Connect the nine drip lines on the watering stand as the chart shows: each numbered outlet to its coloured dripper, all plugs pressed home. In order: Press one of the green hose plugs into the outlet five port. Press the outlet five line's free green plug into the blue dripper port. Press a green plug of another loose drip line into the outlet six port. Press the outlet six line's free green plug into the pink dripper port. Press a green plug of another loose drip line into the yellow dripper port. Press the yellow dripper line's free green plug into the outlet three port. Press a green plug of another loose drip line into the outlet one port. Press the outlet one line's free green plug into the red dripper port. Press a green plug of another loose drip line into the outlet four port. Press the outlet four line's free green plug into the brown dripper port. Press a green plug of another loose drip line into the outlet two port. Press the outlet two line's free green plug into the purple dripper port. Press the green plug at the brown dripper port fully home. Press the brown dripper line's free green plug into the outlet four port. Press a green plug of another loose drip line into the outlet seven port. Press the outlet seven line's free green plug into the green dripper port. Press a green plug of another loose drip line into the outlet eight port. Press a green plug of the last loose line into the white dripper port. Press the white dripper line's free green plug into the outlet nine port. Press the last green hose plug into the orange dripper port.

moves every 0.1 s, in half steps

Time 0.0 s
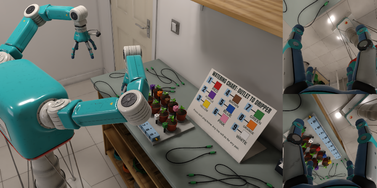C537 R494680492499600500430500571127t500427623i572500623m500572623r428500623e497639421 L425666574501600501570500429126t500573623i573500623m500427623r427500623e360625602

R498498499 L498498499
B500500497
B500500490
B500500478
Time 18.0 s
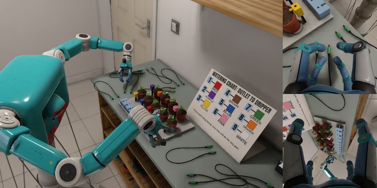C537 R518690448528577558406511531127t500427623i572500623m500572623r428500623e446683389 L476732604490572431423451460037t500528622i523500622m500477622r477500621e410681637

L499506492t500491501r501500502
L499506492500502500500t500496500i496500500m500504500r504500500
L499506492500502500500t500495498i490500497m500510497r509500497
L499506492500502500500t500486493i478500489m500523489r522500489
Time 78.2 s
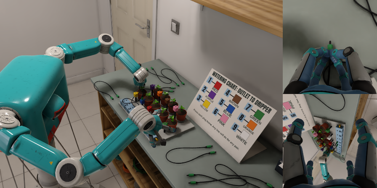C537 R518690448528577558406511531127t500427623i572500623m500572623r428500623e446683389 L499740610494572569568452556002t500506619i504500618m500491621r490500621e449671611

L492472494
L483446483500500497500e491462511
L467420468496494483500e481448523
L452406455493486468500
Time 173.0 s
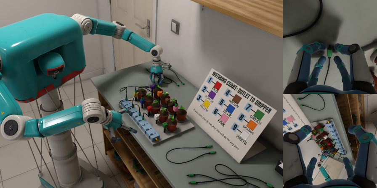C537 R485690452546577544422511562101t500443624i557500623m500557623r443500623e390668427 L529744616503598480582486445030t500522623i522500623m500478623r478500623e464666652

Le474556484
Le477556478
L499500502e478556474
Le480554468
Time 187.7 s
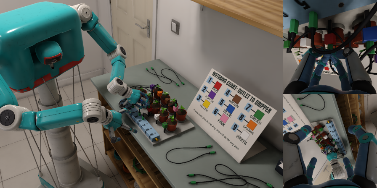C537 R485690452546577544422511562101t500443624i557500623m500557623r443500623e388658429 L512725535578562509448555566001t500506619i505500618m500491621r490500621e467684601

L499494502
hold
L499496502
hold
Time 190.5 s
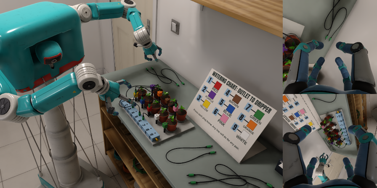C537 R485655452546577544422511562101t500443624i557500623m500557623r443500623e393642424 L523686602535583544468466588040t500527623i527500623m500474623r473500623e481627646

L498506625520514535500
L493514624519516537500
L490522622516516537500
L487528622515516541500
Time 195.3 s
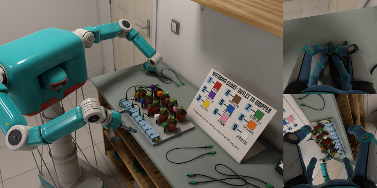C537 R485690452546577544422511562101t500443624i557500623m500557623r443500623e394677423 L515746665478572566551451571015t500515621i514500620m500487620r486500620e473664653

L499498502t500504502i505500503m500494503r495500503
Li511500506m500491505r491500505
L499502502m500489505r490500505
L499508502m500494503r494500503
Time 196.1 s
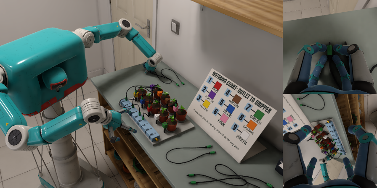C537 R485690452546577544422511562101t500443624i557500623m500557623r443500623e394677423 L515745666478572566551451571024t500519623i519500623m500482623r482500623e473663653

hold
Lm500494502
Lt500499500i498500500m500501500r501500500
L497506500t500492497i488500495m500511495r512500495
L499508502t500486494i480500490m500519490r520500490
L499508502t500481489i474500483m500526483r527500483
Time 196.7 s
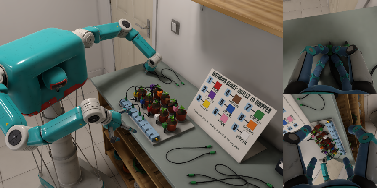C537 R485690452546577544422511562101t500443624i557500623m500557623r443500623e394677423 L515746666478572566551451571010t500512620i509500619m500489620r489500620e473664653

L499502502t500488493i484500490m500518489r518500488
L499502502t500492495i485500491m500519488r520500487
L499502502t500493496i484500490m500520487r521500486
Lt500492495i483500489m500521486r522500485
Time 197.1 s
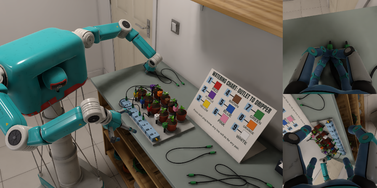C537 R485690452546577544422511562101t500443624i557500623m500557623r443500623e394677423 L515747665478572566551451571002t500506617i506500617m500491619r490500620e473665653

Lt500491495i482500488m500522485r523500484
L499500502t500490494i481500487m500523484r524500483
L499494502
L499484502t500490493m500523483
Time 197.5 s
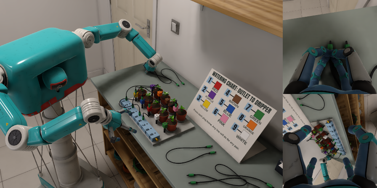C537 R485690452546577544422511562101t500443624i557500623m500557623r443500623e394677423 L515746665478572566551451571001t500505618i506500618m500491620r490500620e473664653

L499472502i481500486m500524482r525500482
L499464502t500489493
L499468502
hold
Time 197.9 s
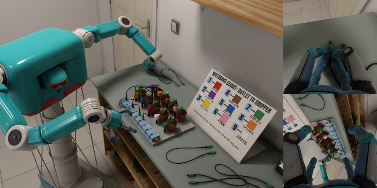C537 R485690452546577544422511562101t500443624i557500623m500557623r443500623e394677423 L515740666478572566551451571001t500505618i505500618m500491620r491500620e473659654

hold
hold
R499494502 L500494500
R499486502e500488500 L500484500e500490500
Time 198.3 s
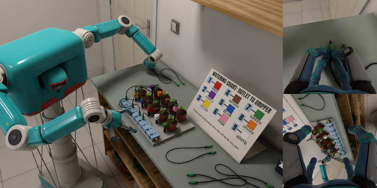C537 R485690452546577544422511562101t500443624i557500623m500557623r443500623e394677423 L515740666478572566551451571001t500505618i505500618m500491620r491500621e473659654

R499472502e499474502 L500472500e499476502
R497458500e499460502 L499460502e499464502
R497450500e500454500 L497450500e499456502
R499444502e503452500 L497446500e497450503
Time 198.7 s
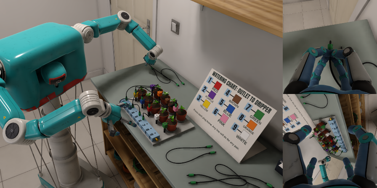C537 R485681452546577544422511562101t500443624i557500623m500557623r443500623e394669423 L515730665478572566551451571001t500505618i505500618m500491620r491500621e473651654

R500452500e502458501 L499454502e499458502
R500458500e499460502 L500458503e499462502
R497456500e499460502 L499456502e499460502
R497454500e500458500 L497454500e499458502
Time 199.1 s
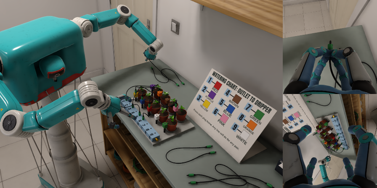C537 R485671452546577544422511562101t500443624i557500623m500557623r443500623e394660423 L515721666478572566551451571001t500505618i505500618m500491620r491500621e472642654

R499460502e500462500 L497458500e499464502
R500464500e499464502 L499464502e500468500
R499458502e499460502 L500460500e500462500
R499454502e500456500 L500454500e500458500
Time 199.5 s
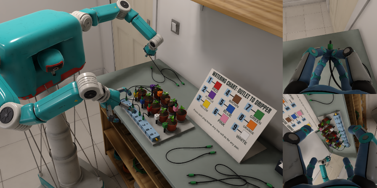C537 R485663452546577544422511562101t500443624i557500623m500557623r443500623e394652423 L515713666478572566551451571001t500505618i505500618m500491620r491500621e472634654

R499456502e500458500 L499454502e500460500
R497460500e499462502 L499460502e500464500
R499466502e496464502 L500468500e500470500
R499480502 L498480499
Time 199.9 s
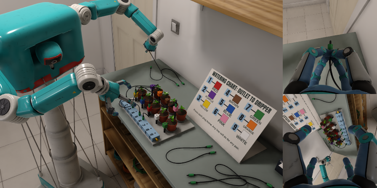C537 R485655452546577544422511562101t500443624i557500623m500557623r443500623e393643423 L515705666478572566551451571001t500505618i505500618m500491620r491500621e472626654

L497492500
hold
hold
hold
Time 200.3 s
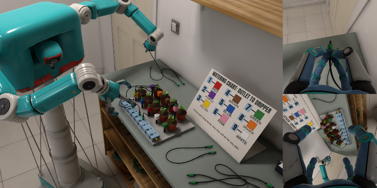C537 R485655452546577544422511562101t500443624i557500623m500557623r443500623e393642423 L515705666478572566551451571001t500505618i505500618m500491620r491500621e472625654

hold
R500514500 L498492499500494484500
R500536500 L499488494498488465500
R497562500 L499482479496480445500
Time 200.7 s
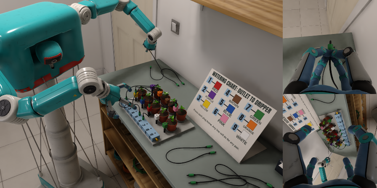C537 R485661452546577544422511562101t500443624i557500623m500557623r443500623e393644424 L515704664487576564537444574001t500505618i505500618m500491620r491500621e471621656

R497576500 L501478462494472432500i480500486
R498584499 L502474442487468427500
R500584500 L502474426480466427500
R500576500 L501472410476466428500
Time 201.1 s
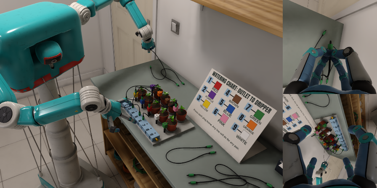C537 R485679452546577544422511562101t500443624i557500623m500557623r443500623e390653426 L516699650516581556488445583001t500505618i505500618m500491621r491500621e469607656

R500566500 L499472398472466430500r526500481
R498550499 L497474391467466434500
R499536502 L495478384461466437500m500525481
R499518502 L493482380458468442500
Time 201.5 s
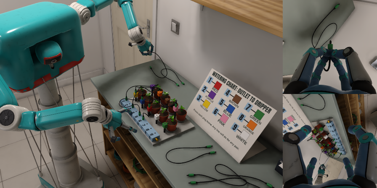C537 R485690452546577545422511562101t500443624i557500623m500557623r443500623e388658429 L516695626543579542450482585001t500505618i505500618m500491621r491500621e469607656

R499504502 L492486381457470446500t500488492
L489490379452472448500
L484496378450474451500
L480502380450476456500
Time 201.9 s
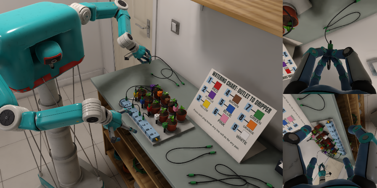C537 R485690452546577544422511562101t500443624i557500623m500557623r443500623e388658429 L514693599565571526436533570001t500505619i505500618m500491621r491500621e469634656

L477506380454480462500
L476510379471488476500
L473516379489496491500
L470524379
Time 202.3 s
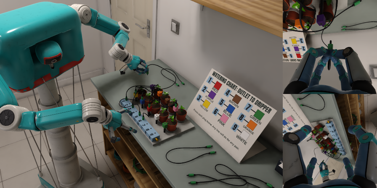C537 R485690452546577544422511562101t500443624i557500623m500557623r443500623e388658429 L509696573573565519437553557001t500505619i505500618m500491621r491500621e471663638

L465532385500502500500
L461540390
R499496502 L459548396e469570394
L458562403e455562403
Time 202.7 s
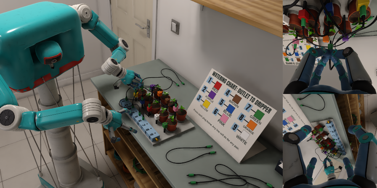C537 R485690452546577544422511562101t500443624i557500623m500557623r443500623e388658429 L501706550573565519438553557001t500505619i505500618m500491621r491500621e470679613

L458572413
L464576431
L471574453
L482562475
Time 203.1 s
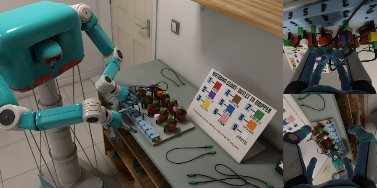C537 R485690452546577544422511562101t500443624i557500623m500557623r443500623e388658429 L495723536574565519438554557001t500505619i505500618m500491621r491500621e462687599

L489550488
L494528498
hold
hold
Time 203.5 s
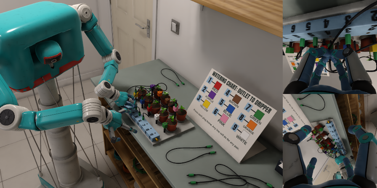C537 R485690452546577544422511562101t500443624i557500623m500557623r443500623e388658429 L494728535574565519438554557001t500505619i505500618m500491621r491500621e459688597

hold
hold
hold
hold
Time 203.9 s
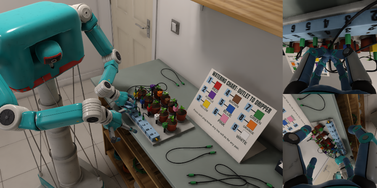C537 R485690452546577544422511562101t500443624i557500623m500557623r443500623e388658429 L494728535573565519438554557001t500505619i505500618m500491621r491500621e459688597

hold
hold
hold
hold
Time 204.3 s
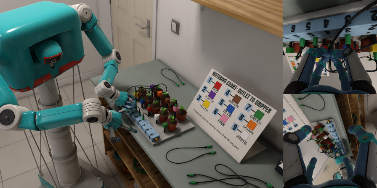C537 R485690452546577544422511562101t500443624i557500623m500557623r443500623e388658429 L494728535573565519438554557001t500505619i505500618m500491621r491500621e459688597

hold
hold
L497504500496500499500
L497510500494500498500
L497512503496500499500
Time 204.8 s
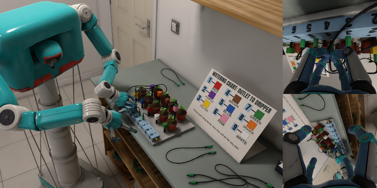C537 R485690452546577544422511562101t500443624i557500623m500557623r443500623e388658429 L494729535574565517438555556001t500505619i505500618m500491621r491500621e458689598

L499510502
L499510502
L497510500
hold
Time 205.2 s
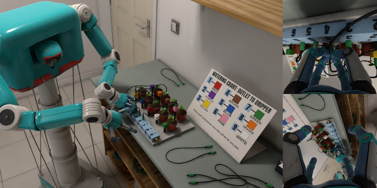C537 R485690452546577544422511562101t500443624i557500623m500557623r443500623e388658429 L494731535574565517439556556001t500505619i505500618m500491621r491500621e458689598

L499506502
hold
hold
L499508502
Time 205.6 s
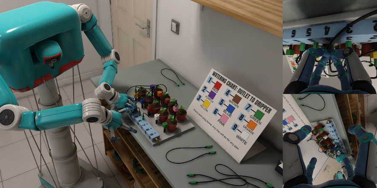C537 R485690452546577544422511562101t500443624i557500623m500557623r443500623e388658429 L494732535574565517439556556001t500505619i505500618m500491621r491500621e458689598

L499514502
L499520502
L497522503e501500498
L499522502
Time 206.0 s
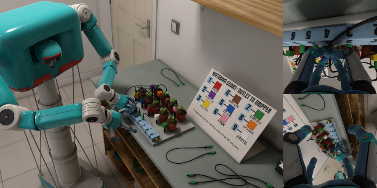C537 R485690452546577544422511562101t500443624i557500623m500557623r443500623e388658429 L494733535575564517439557555001t500505619i505500618m500491621r491500621e458689598

L499524502500500503500
hold
hold
hold
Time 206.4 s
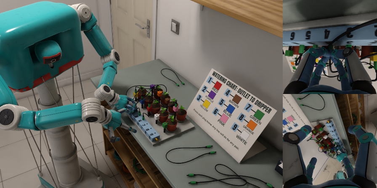C537 R485690452546577544422511562101t500443624i557500623m500557623r443500623e388658429 L494734535576563517439557555001t500505619i505500618m500491621r490500621e458689597

L499512502
L499502502
L499498502
L499494502i480500485
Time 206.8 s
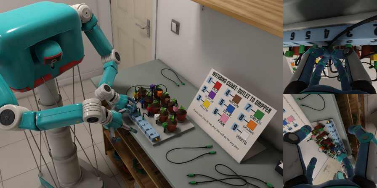C537 R485690452546577544422511562101t500443624i557500623m500557623r443500623e388658429 L494733535574565517439556556001t500505619i505500618m500491621r490500621e458689598

L499494502
Lt500490494i483500488m500523484r524500484
Lt500490493i482500487m500523483r524500483
Lt500488492i481500486m500524481r526500481
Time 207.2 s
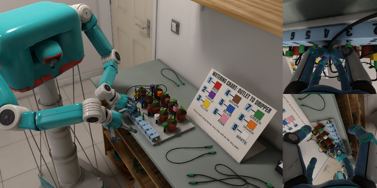C537 R485690452546577544422511562101t500443624i557500623m500557623r443500623e388658429 L494733535574565517438556556001t500506619i505500618m500491621r491500621e458689598

R497494500 Lm500524482r525500482
R497480500 Lt500493496i487500492m500518488r519500488
R499464502 L497492500t500504501i501500500m500503497r504500497
R499448504 L492470506t500511503i511500504m500492501r493500501
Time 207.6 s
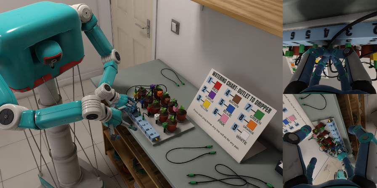C537 R485685452546577544422511562101t500443624i557500623m500557623r443500623e388656428 L493732535574565517438556556004t500508620i506500619m500491621r491500621e458689598

R497440503 L489444514500502500500t500511504i512500505m500490502r491500502
R496448502 L495416535502510507500t500508503i510500504m500489503r490500503
R499460502 L507398555507522514500m500494502r495500502e545464568
R500478503 L521396572507532519500m500499500r498500500e556444593
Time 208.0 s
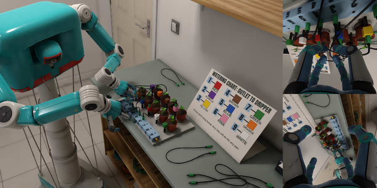C537 R485676452546577544422511562101t500443624i557500623m500557623r443500623e390652426 L494714544571570510441550564023t500518623i517500623m500481623r482500623e463685607

R500490503 L532406584509540520500t500504500i504500500m500498500r496500500e552426613
L537420596511544522500t500509500i510500500m500492500r491500500e540402637
L544434604509546520500
L549460608506546518500
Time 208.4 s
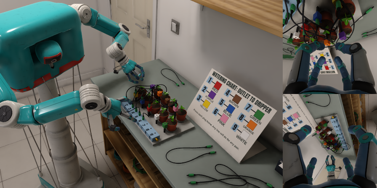C537 R485675452546577544422511562101t500443624i557500623m500557623r443500623e390652426 L502699564560580494459537583037t500526623i525500623m500475623r475500623e472664635

L550482612506548518500e471338645
L550508609504548517500e457344612
L550530603501550514500
L547554594498552512500
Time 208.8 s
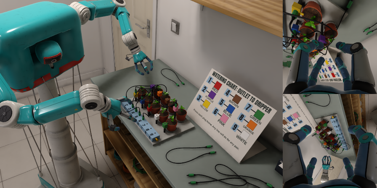C537 R485675452546577544422511562101t500443624i557500623m500557623r443500623e390652426 L512703586544587478488530595040t500527623i527500623m500473623r473500623e465630659

L544570585497552510500
L538574570496544507500
L529568550495536503500
L519562534496526502500
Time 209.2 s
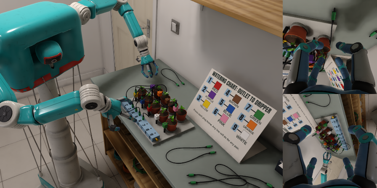C537 R485675452546577544422511562101t500443624i557500623m500557623r443500623e390652426 L519719600530588464515533593040t500527623i527500623m500473623r473500623e467622658

L511554522
L504538511500504500500
L499518504
hold
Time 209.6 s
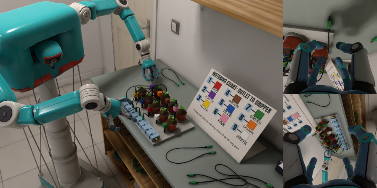C537 R485675452546577544422511562101t500443624i557500623m500557623r443500623e390652426 L521726602529588463518533593040t500527623i527500623m500473623r473500623e468627657

hold
L497498500
R499506502e500510500 L499506502e500510500
R497522500e498526499 L499522502e501524498
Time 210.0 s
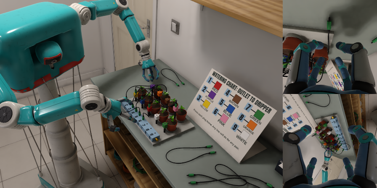C537 R485677452546577544422511562101t500443624i557500623m500557623r443500623e390653426 L520728602529588463518533593040t500527623i527500623m500473623r473500623e468628657

R497538500e498540499 L499538502e501540498
R500546500e498546499 L500546500e501548498
R500548500e500548500 L500548500e503550497
R499542502e500546500 L499542502e503544497
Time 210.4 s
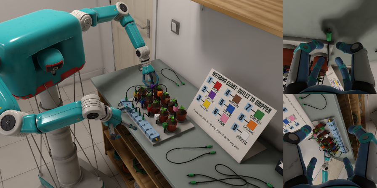C537 R485687452546577544422511562101t500443624i557500623m500557623r443500623e390662426 L520738602528588463518533593040t500527623i527500623m500473623r473500623e469638657

R499530502e501538498 L499530502e503530500
R499512502
hold
hold
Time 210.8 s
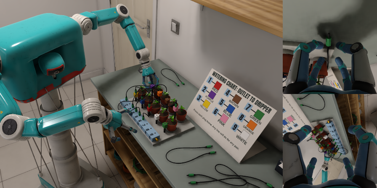C537 R485690452546577544422511562101t500443624i557500623m500557623r443500623e390667426 L520741602529588463518533593040t500527623i527500623m500473623r473500623e469641657

hold
hold
L500500500t500497500i497500500m500503500r503500500
L498504499500502500500t500494498i492500497m500508497r508500497
L498508499500504500500t500498500i497500500m500503500r503500500
